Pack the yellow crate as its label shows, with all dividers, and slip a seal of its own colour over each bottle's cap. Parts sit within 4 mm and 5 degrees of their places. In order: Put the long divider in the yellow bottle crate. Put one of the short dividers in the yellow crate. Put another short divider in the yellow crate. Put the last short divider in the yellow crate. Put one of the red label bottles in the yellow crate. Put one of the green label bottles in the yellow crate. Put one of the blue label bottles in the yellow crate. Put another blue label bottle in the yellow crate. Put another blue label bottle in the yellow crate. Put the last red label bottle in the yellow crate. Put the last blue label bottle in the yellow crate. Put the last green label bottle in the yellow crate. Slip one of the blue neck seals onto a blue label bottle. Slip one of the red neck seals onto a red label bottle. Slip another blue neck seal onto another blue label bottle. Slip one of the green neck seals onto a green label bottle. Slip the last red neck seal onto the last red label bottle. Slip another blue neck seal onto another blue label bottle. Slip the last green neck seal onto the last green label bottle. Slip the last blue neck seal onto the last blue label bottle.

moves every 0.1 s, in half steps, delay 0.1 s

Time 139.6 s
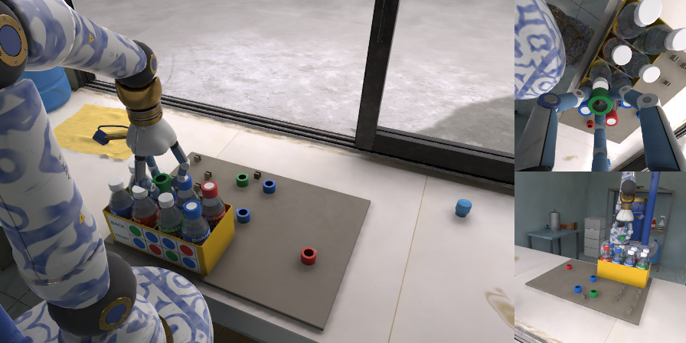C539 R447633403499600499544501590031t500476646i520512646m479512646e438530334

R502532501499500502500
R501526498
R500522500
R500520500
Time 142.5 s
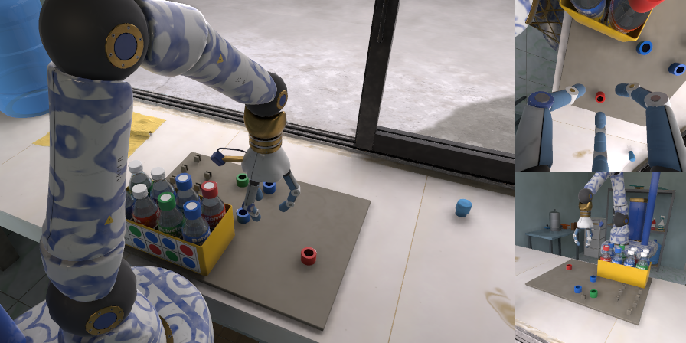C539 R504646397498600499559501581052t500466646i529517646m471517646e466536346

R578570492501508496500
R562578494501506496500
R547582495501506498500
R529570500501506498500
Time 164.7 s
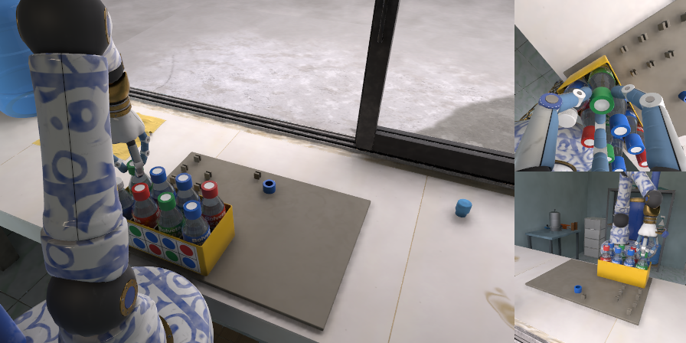C539 R424642431500600500600500507035t500476647i524514646m478513647e444538364

R527458506500492500500t500491500i507504500m493504500
R552470514500486500500t500491500m493504500
R579492524500482500500t500493500i504502500e533504508
R596508529498478499500
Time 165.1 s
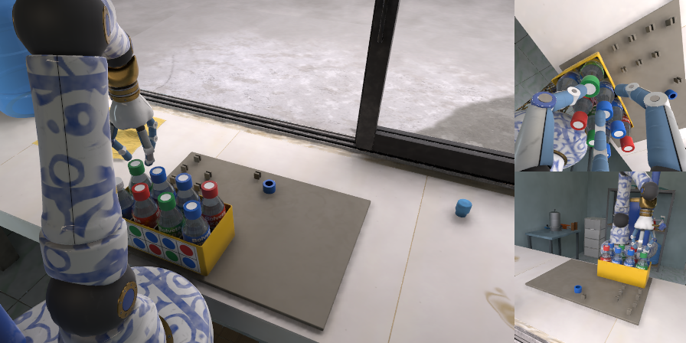C539 R431635434500600501599500514050t500468647i529517646m472516647e445537361

R602520531498476499500
R600526530501474498500
R598528529501474498500
R598532529500472500500
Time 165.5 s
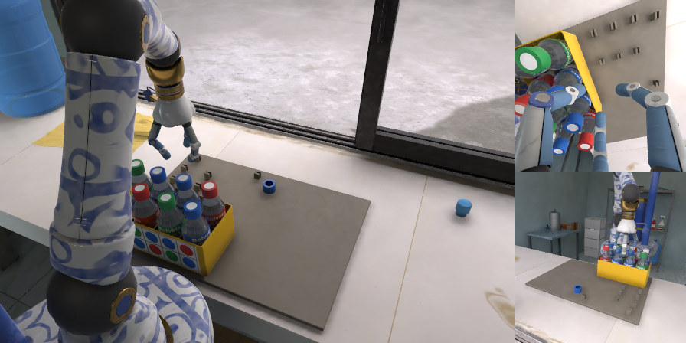C539 R456640441500600500594500535052t500466647i530517646m471517647e457542368

R598536529500472500500
R596538527501472498500
R594542526501472498500
R590546527502474499500
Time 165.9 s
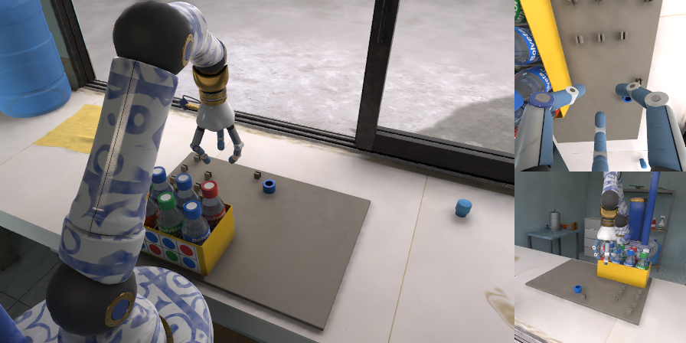C539 R474647447499600500586501552052t500466647i530517646m471517647e465547373

R588552526502474499500
R586556526500476500500
R579562524500476500500
R567566520501478498500
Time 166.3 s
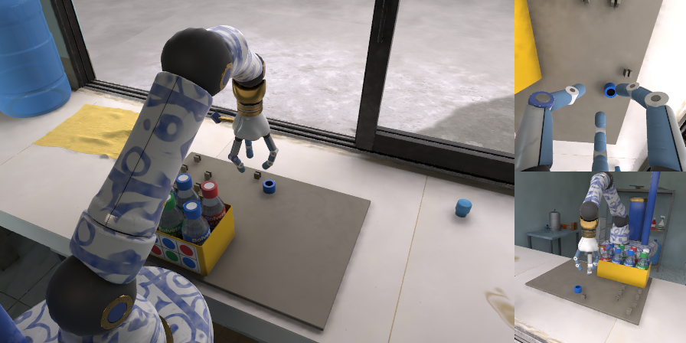C539 R494659453499600499574501567052t500466647i530517646m471517647e477559380

R542558513501484498500
R520548508502488499500
R507526504502494499500
hold
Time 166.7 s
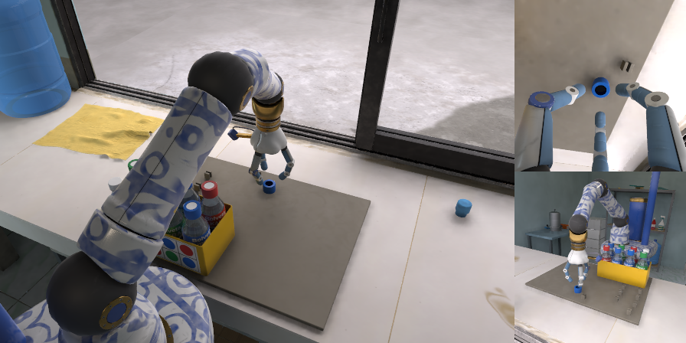C539 R502671455499600500566501575052t500466647i530517646m471517647e484570386

hold
hold
hold
R498516499t500505500i496498500m505497500
R498534499e511518505
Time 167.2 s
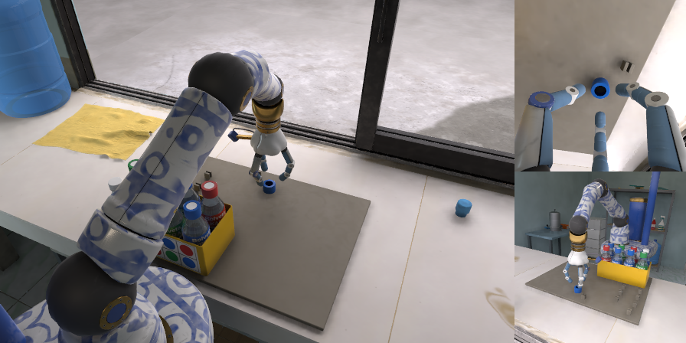C539 R502671455499600500566500575052t500466647i530517646m471517647e484570386

R500542500t500505500i496498500
R500540500t500505500i496498500m505497500
R500526500t500505500i496498500m505497500
R500514500t500505500i496498500m505497500
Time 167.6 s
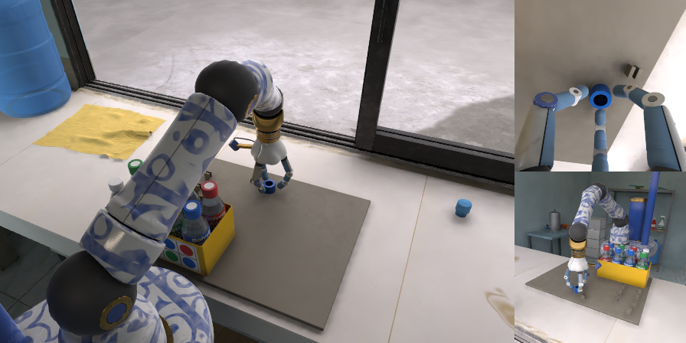C539 R502679455499600500566500575041t500472647i526515646m476514647e486574388

Rt500505500i496498500m505497500
Rt500505500i496498500m505497500
Rt500503499i497498499m504497498
Rt500506497i492495497m508495496
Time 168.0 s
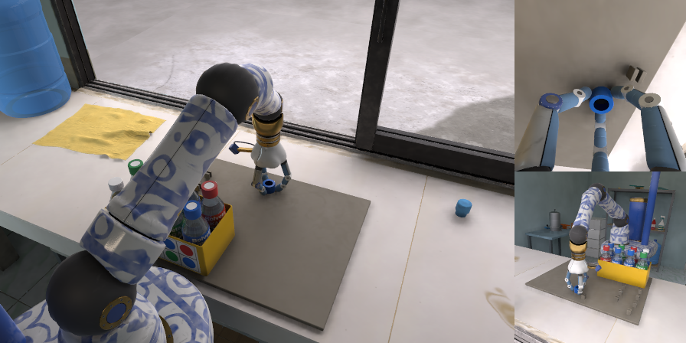C539 R502681455500600500566500575033t500477647i523514647m480512648e486575388

Rt500508496i489493495m512493494
R500496500
R500490500
R496474499500498500500m511494495
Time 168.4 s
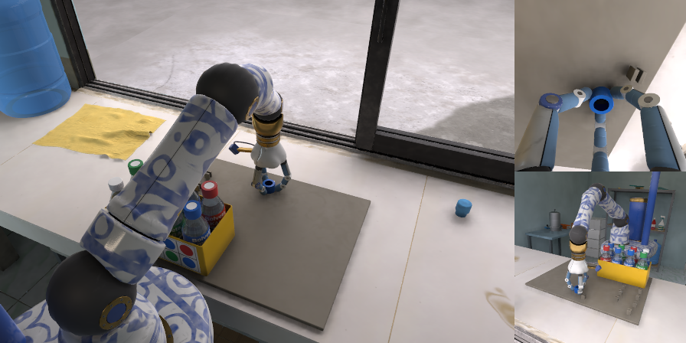C539 R502681455499600500566500575031t500477646i522513646m480511647e486575388

R489456495
R471436487500496500500
R451422477500494500500
R434422470500494500500
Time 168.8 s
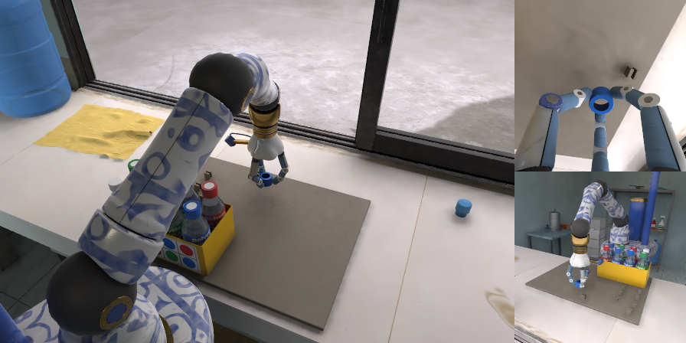C539 R497670453500600501564500577031t500477646i522513646m481511647e481564383

R426426467498494501500
R423432464498492501500
R419436463498492501500
R417438463499492502500
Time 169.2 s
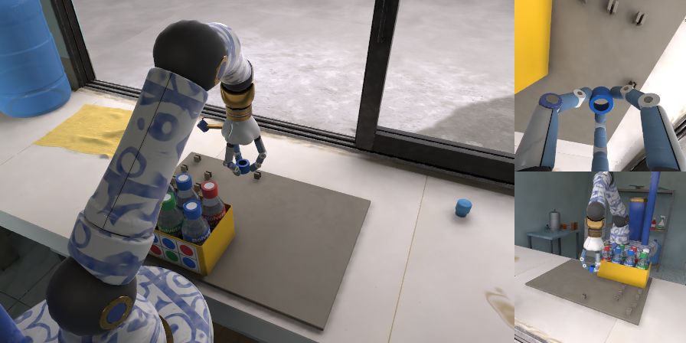C539 R481654446500600500560500580031t500477646i522513646m481511647e472550373

R415442464499492502500
R413446461498492499500
R412448461498492501500
R410450460498492501500
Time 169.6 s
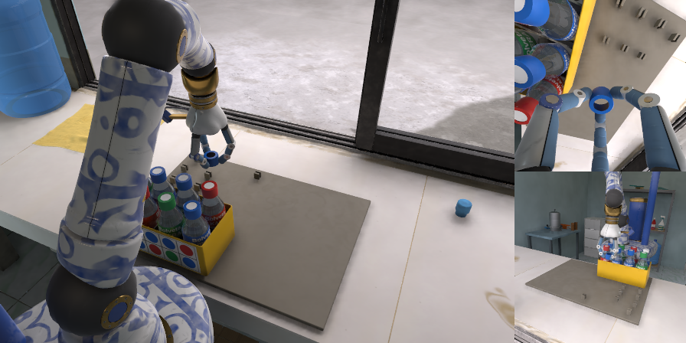C539 R465643439500600501555499583031t500477646i522513646m481511647e463542366

R410452460499492502500
R408454460499494502500
R406458459498494501500
R408464460498492501500
